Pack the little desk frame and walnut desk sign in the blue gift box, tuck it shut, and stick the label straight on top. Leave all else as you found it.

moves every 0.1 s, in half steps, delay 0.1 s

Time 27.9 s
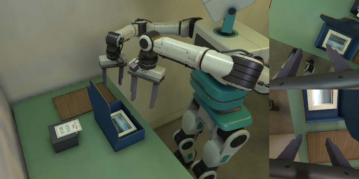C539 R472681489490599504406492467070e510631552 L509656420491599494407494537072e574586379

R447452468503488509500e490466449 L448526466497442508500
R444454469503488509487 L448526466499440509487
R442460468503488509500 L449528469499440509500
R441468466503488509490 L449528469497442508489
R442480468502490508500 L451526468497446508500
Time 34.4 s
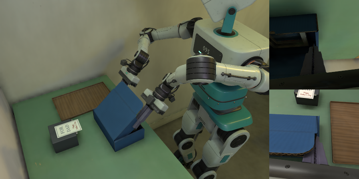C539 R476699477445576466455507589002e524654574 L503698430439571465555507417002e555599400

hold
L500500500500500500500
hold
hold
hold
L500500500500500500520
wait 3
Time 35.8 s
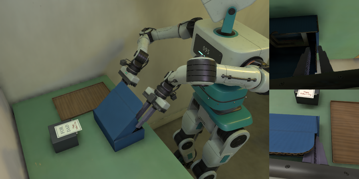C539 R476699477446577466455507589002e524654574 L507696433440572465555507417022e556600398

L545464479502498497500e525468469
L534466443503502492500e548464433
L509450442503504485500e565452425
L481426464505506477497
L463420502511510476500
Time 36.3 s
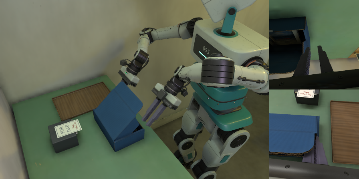C539 R476699477446577466455507589002e524654574 L515683424445577468554504416022e569588383

L462430533520512480500
L465452561528512487496
L470472583532512492497e493510496
L475484594534512496500e485514505
L476484596535512497500
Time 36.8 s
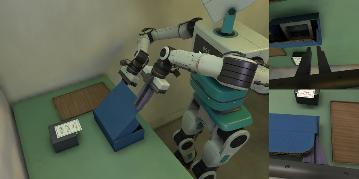C539 R476699477446577466455507589002e524654574 L505669438455589494546517413016e571588380

L478482593534512496500
L478484586533512497500
L484496566524510499500
L490512541513506501497
L496522521505502503497
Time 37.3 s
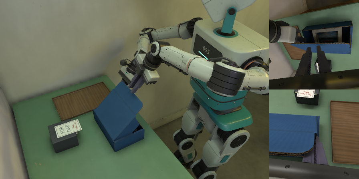C539 R476699477446577466455507589002e524654574 L500666460459588522538539416016e566595382

R498500499499500502520 L498528506502500504497
L500520500501500503500
R501500498
hold
hold
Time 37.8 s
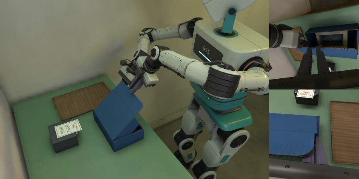C539 R476699477445577466455507589014e524654574 L500670462457587524537541417013e565597382

hold
R499500502
R512490508
R525478516
R530470527500498500500
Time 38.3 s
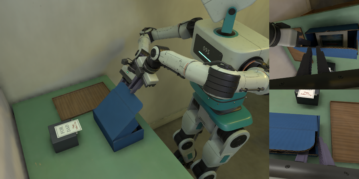C539 R479696479445576466455507589022e525653576 L500670462457587524537541417013e565597382

R527466536
R497470548501496498500
R458478554499492497503
R430470526497486498500
R422454488496478500511
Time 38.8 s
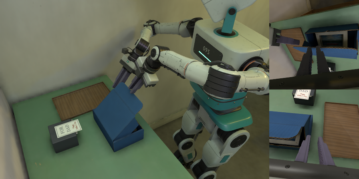C539 R474688490448576462449508585022e530646587 L500670462457587524537541417013e565597382

R429454454496474495500
R441464436497472491517
R469488418495472485500
R501512406499474480518e455502419
R519526400501476477500e459502412
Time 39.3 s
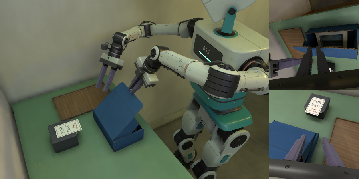C539 R462682471470580448430519569068e518644570 L500670462457587524537541417013e565597382

R522530400501478477517
R524532401501480477500
R523532403501480477517
R523530405499480476500
R521528409501480477508
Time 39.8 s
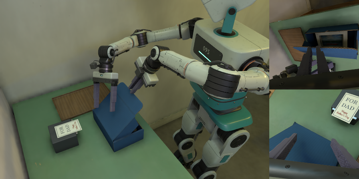C539 R469690443501584445424536553102e511646541 L500670462457587524537541417013e565597382

R515522426500484481500
R510516447500490488500
R506510473499494494500
hold
R497500501500502500500
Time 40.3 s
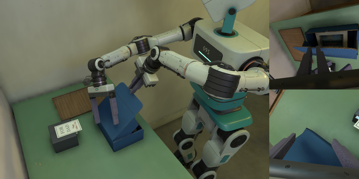C539 R472694431516583446423544545110e512644522 L500670462457587524537541417013e565597382

hold
R497502501
R497516501
R496532500500502500500
R496536500
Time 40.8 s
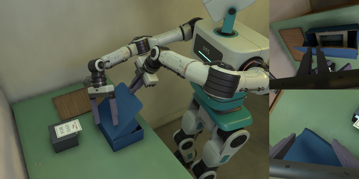C539 R472697431515583446423544547110e513645522 L500670462457587524537541417013e565597382

R499532502500502500500
R502526504
R505522503
R505516503 L499510497497502505500
R505510503 L502516497493504510500
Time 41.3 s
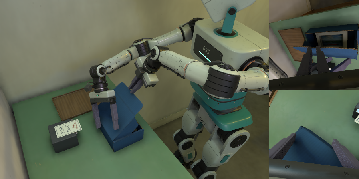C539 R472703431514582445424545547110e513648523 L500671462456587524535541416013e565597382

L505522496490502512500e499486513
L505526496489500514503
L505530496489498517500
L503536495488498518500
L499540494487498516500
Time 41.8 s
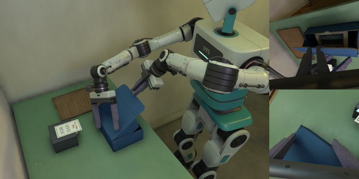C539 R472703431513583445423543547111e513649524 L503676464444581518529539412014e564595386

R503508502 L494544494489498514500
R506510502 L488548490490498515500
L483552486491498513500e479530515
R511514502 L476552482492498512500e481530514
R511516502 L473546480493498510500
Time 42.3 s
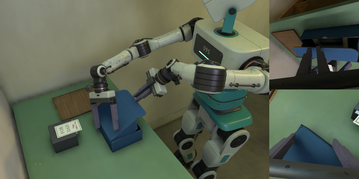C539 R471703431513583445422543546111e513649524 L503688464436576513525536410014e558602390

R509518501 L478538483
R509520501 L479534484
R511522502 L479530484
R509522504 L479526481499498497500
R509524504 L480522483502498494500e502504494
